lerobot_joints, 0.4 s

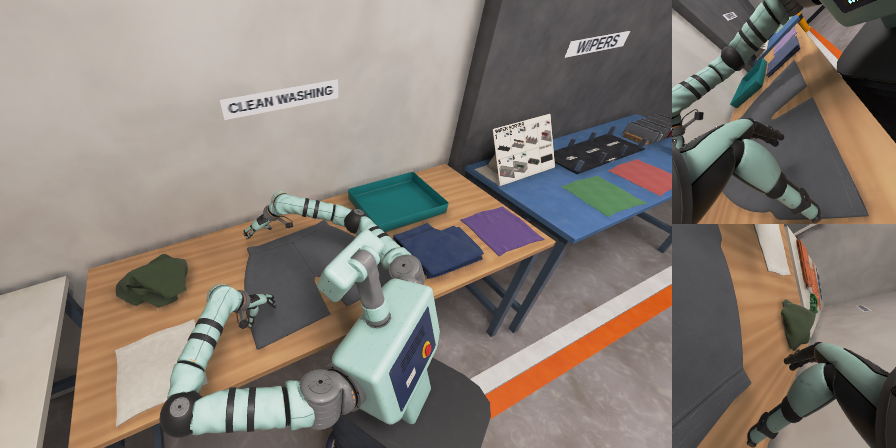R joints 96 51 -54 63 102 -68 -23, 762 -178 131, 42 -19 -88, 43 90 1, 81, tips 13 -10 103, 18 89 104, 3 90 105. L joints 100 72 -66 113 141 -73 -14, 471 101 123, 0 0 -100, 8 100 0, 81, tips 13 10 103, 18 -89 104, 3 -90 105. Torso joints 117. Base. Camera -106 479 1064, 44 -61 -65, -82 -57 -2
{"right_j1.pos": 96.5, "right_j2.pos": 50.7, "right_j3.pos": -54.3, "right_j4.pos": 63.1, "right_j5.pos": 101.6, "right_j6.pos": -68.0, "right_j7.pos": -23.4, "right_grip.pos": 100, "right_thumb_x.pos": 12.7, "right_thumb_y.pos": -10.4, "right_thumb_z.pos": 103.3, "right_index_x.pos": 17.8, "right_index_y.pos": 89.1, "right_index_z.pos": 104.2, "right_middle_x.pos": 3.4, "right_middle_y.pos": 89.7, "right_middle_z.pos": 105.2, "left_j1.pos": 100.1, "left_j2.pos": 72.2, "left_j3.pos": -65.9, "left_j4.pos": 113.4, "left_j5.pos": 141.1, "left_j6.pos": -73.1, "left_j7.pos": -14.1, "left_grip.pos": 100, "left_thumb_x.pos": 12.7, "left_thumb_y.pos": 10.4, "left_thumb_z.pos": 103.3, "left_index_x.pos": 17.8, "left_index_y.pos": -89.1, "left_index_z.pos": 104.3, "left_middle_x.pos": 3.4, "left_middle_y.pos": -89.6, "left_middle_z.pos": 105.2, "t1.pos": 117.4, "forward.pos": 0.0, "left.pos": 0.0, "turn_left.pos": 0.0}

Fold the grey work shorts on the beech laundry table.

{"right_j1.pos": 94.7, "right_j2.pos": 47.9, "right_j3.pos": -54.0, "right_j4.pos": 58.7, "right_j5.pos": 100.7, "right_j6.pos": -65.8, "right_j7.pos": -27.2, "right_grip.pos": 86, "right_thumb_x.pos": 12.9, "right_thumb_y.pos": -3.6, "right_thumb_z.pos": 104.7, "right_index_x.pos": 17.7, "right_index_y.pos": 82.6, "right_index_z.pos": 105.6, "right_middle_x.pos": 3.4, "right_middle_y.pos": 83.9, "right_middle_z.pos": 105.2, "left_j1.pos": 96.6, "left_j2.pos": 72.3, "left_j3.pos": -66.3, "left_j4.pos": 114.9, "left_j5.pos": 137.5, "left_j6.pos": -70.4, "left_j7.pos": -15.7, "left_grip.pos": 87, "left_thumb_x.pos": 12.8, "left_thumb_y.pos": 3.5, "left_thumb_z.pos": 104.7, "left_index_x.pos": 17.8, "left_index_y.pos": -82.6, "left_index_z.pos": 105.6, "left_middle_x.pos": 3.4, "left_middle_y.pos": -84.7, "left_middle_z.pos": 105.2, "t1.pos": 117.4, "forward.pos": 0.0, "left.pos": 0.0, "turn_left.pos": 0.0}
